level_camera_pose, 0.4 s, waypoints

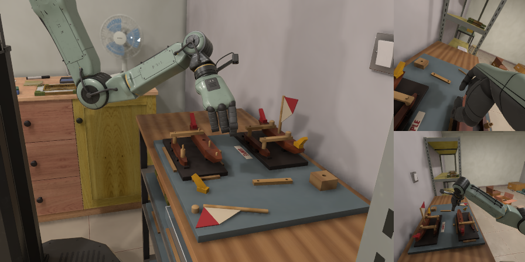R 99 335 848, 24 97 1, 14 -3 -99, 12, tips 22 34 129, 24 78 130, 8 52 89, -14 49 79. Camera 1293, 1 36 93, 100 -3 0
R525584462524597501514497401012t500500500i500500500m500500500r500500500

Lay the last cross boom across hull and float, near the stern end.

R545595444524597500510497400012
